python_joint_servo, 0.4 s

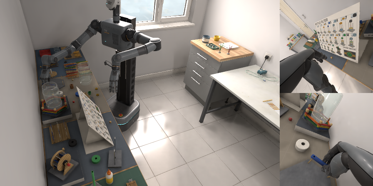R joints 38 31 -21 66 50 -59 -16, 717 -266 73, 0 0 -100, 88 47 0, 4, tips 16 36 123, 24 57 125, 6 57 124, -14 43 56. L joints 50 91 -55 111 -122 67 -108, 544 341 203, 0 1 -100, -87 -50 0, 96, tips 17 13 122, 29 -106 123, 6 -107 125, -18 -107 121. Torso joints 702. Base. Camera 1559 1173 1143, -69 -40 -61, -53 84 6
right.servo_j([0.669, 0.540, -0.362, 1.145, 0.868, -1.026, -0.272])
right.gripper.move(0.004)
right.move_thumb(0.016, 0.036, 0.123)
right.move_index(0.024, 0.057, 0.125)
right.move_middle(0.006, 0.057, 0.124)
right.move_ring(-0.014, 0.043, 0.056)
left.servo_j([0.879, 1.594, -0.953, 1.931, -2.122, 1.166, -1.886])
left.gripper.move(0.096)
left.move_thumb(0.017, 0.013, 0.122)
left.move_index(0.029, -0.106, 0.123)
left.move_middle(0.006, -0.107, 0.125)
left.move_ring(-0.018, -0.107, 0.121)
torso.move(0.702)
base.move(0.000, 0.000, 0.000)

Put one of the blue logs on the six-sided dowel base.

right.servo_j([0.664, 0.530, -0.367, 1.125, 0.860, -1.003, -0.274])
right.gripper.move(0.000)
right.move_thumb(0.023, 0.071, 0.105)
right.move_index(0.022, 0.035, 0.115)
right.move_middle(0.006, 0.042, 0.116)
right.move_ring(-0.013, 0.043, 0.056)
